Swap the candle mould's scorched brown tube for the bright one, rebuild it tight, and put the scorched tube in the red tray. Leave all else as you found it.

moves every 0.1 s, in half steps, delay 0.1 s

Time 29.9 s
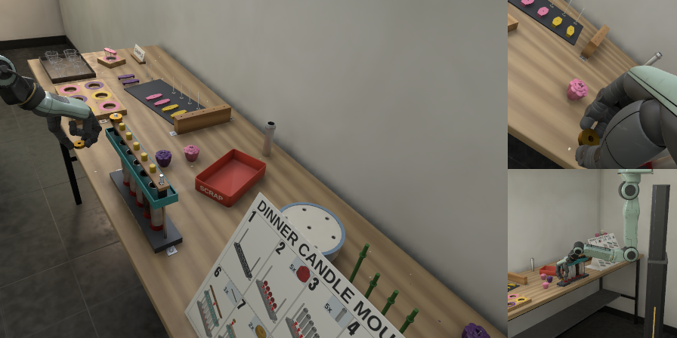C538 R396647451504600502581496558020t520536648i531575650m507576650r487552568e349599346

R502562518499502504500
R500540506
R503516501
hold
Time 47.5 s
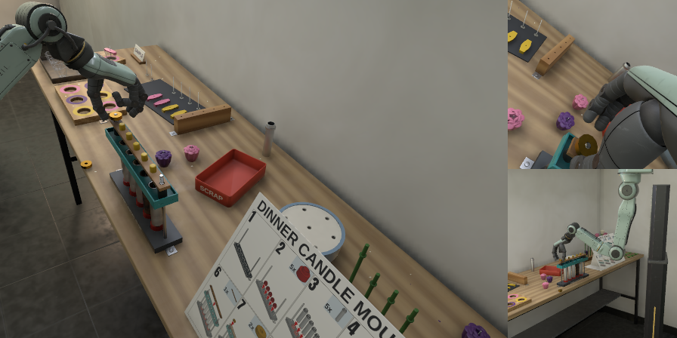C538 R426618447500600500583500556047t521522649i531588650m509588650r487548580e359598363

Rt499502500
hold
hold
hold
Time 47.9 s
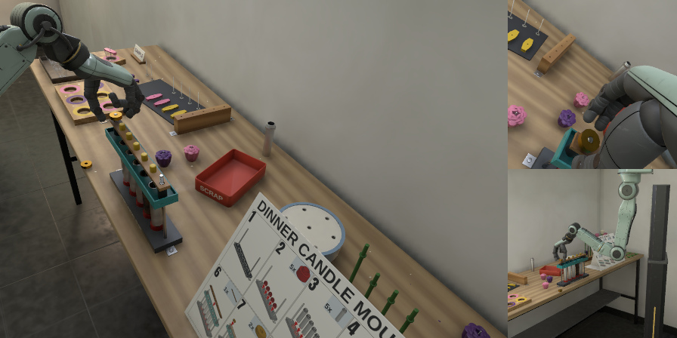C538 R425618446500600500583500556045t519524649i531588650m509588650r487548580e358598362

hold
Rt500504500i500497500m500497500
Rt500505500i500495500m500495500
Rt500505500
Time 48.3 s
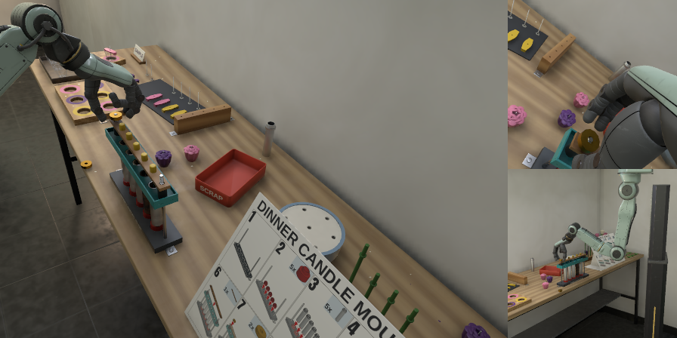C538 R425618446500600500583500556042t520526649i531586650m509586650r487548580e358598362

Rt500504500i500495500m500495500
Rt500504500i500495500m500495500
Rt500504500i500495500m500495500
Rt500504500i500495500m500495500
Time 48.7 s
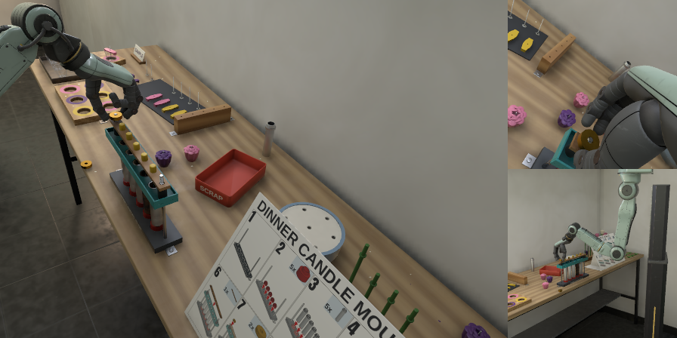C538 R425618446500600500583500556030t520531649i531580650m509580650r487548580e358598362

Rt500504500i500495500m500495500
Rt500505500i500495500m500495500
Rt499500500i500495500m500501500
Ri500495500
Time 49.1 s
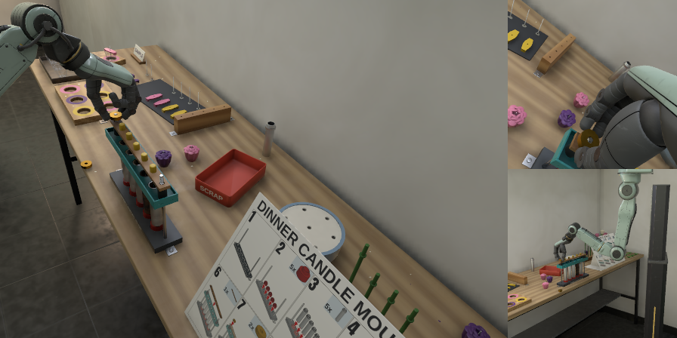C538 R425618446500600500583500556022t520534649i531574650m509576650r487548580e358598362

Rt500507498i499498499m499496498
Rt502515496i499497498m499492498r500500497
Rt502514497r500500496
R499498498500494500500t502514497i499495498
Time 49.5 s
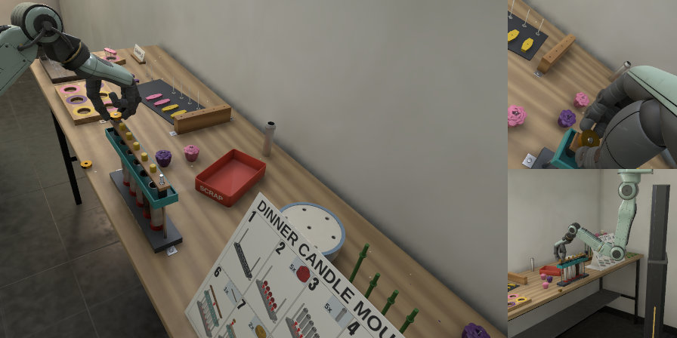C538 R425618446500600500583500556020t520535648i531573650m508575650r487548578e358598362

R500494500500480500500t501515496i499494498m500493497r500500497
R500486500500474500500i499493498m500492497r500500497
R500476500500476500500t501515496r500500497
R497470503500480500500t501517495i498492498m500491496r500501497
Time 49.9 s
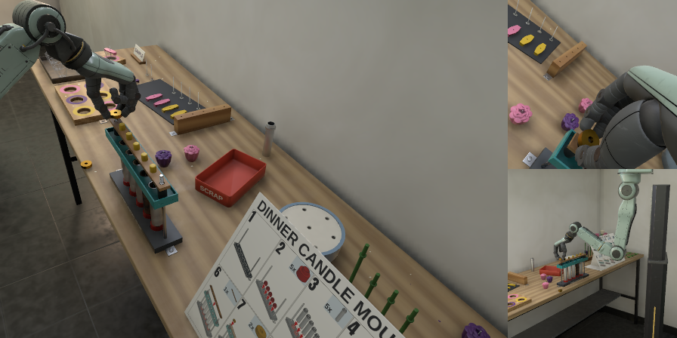C538 R425616446500600500574500568020t520536649i531573650m508576650r487548574e359598362

R490464508500486500500t501518495m499490496r500501497
R475484521t501519495r500501497
R454522540500502500500t501519494i499491497r500501497
R440550554500506500500
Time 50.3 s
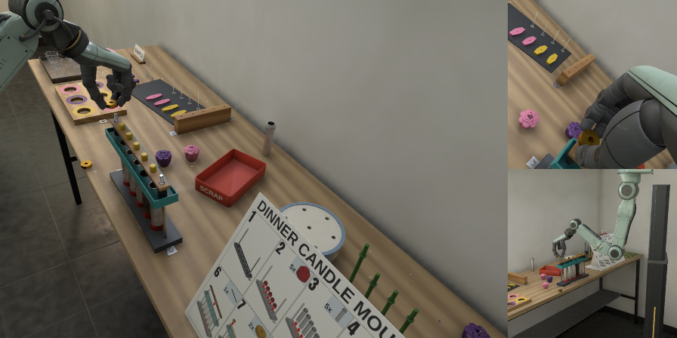C538 R421612450500600500568500573019t520536649i530573650m508575650r487550570e361597364

R433560558500508500500r500501498
R431562559500510500500r500502499
R431562559502510499500
R433560558503508501500
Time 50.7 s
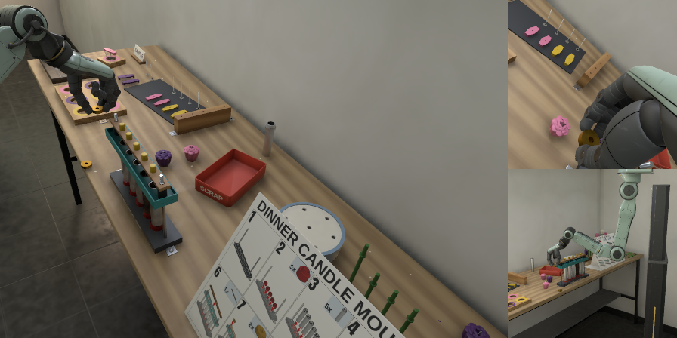C538 R406625463501600499573500569019t520536648i531573650m508575650r487552567e356598364

R433560558501508502500
R433560560500508500500
R432560561502508499500
R431560559503508501500
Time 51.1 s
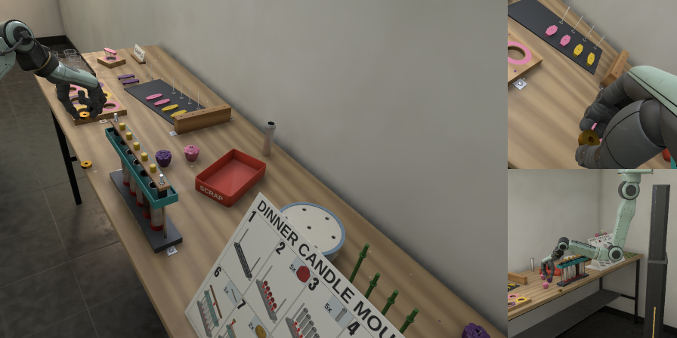C538 R391639476501600499577500564019t520536648i531573650m508575650r487552568e354597369

R433558558503508501500
R435558557501508502500
R435558557500508500500
R446556547502506499500
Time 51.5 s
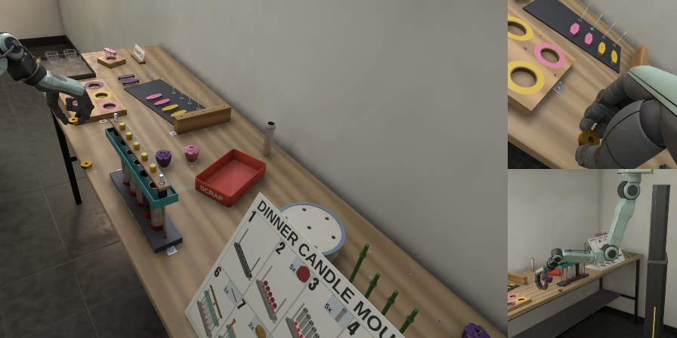C538 R376652489500600499581500559019t520536648i531573650m508575650r487552568e351594380

R469550527503504501500
R489534510
R498514501
hold
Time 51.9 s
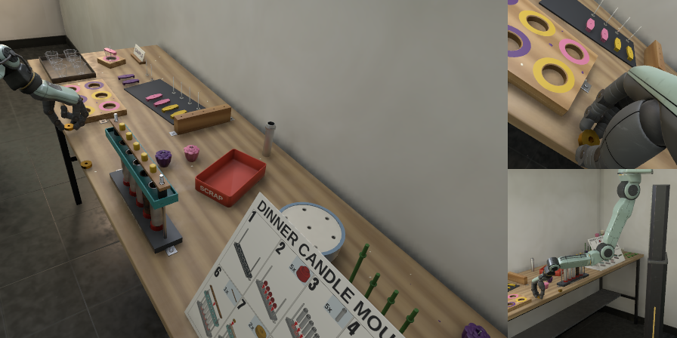C538 R370662494500600500583500556019t520536648i531573650m508575650r487552568e349591388

R501498497500500500500
Rt500518495m500489496
hold
R500506500
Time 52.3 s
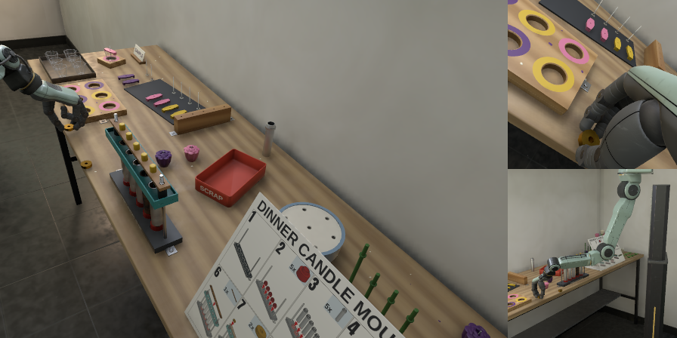C538 R370662494500600500583500556019t520536649i531572650m508576650r487552568e349592388

R497516499
R496520499
R496518499
R498512501t500510498i499496499m500494498
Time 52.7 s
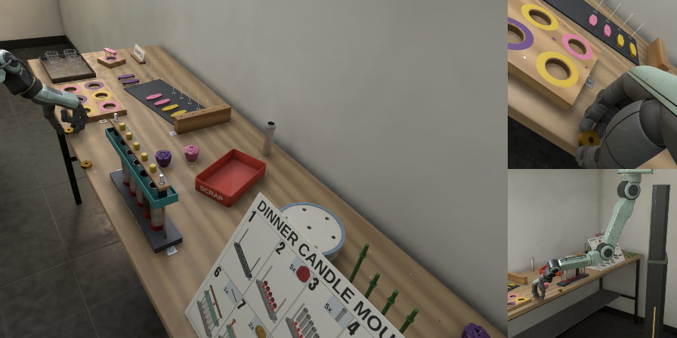C538 R369665494500600500583500556019t519536649i531572650m508575650r487552568e349591389

Rt500501500i500499500m500499500
Rt500500499i500501500m500501500
Rt500500499i500501500m500501500
Ri500501500m500501500
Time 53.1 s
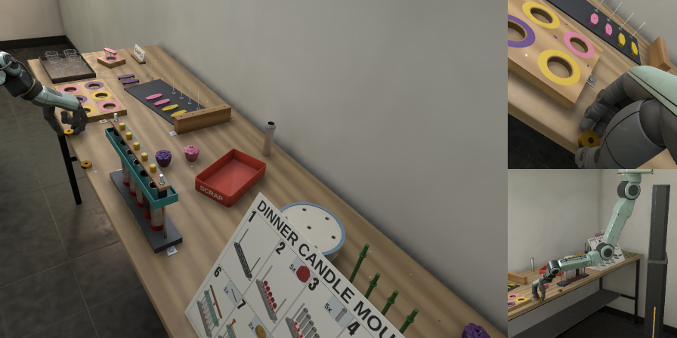C538 R369666494500600500583500556022t519533649i531573650m508577650r487552568e349591389

Rt500499500i500501500m500501500
Rt500496501i500505500m500506500r500500501
Rt501492500i500510500m500510499r500498505
Rt501490500i500513500m500511499r500499506
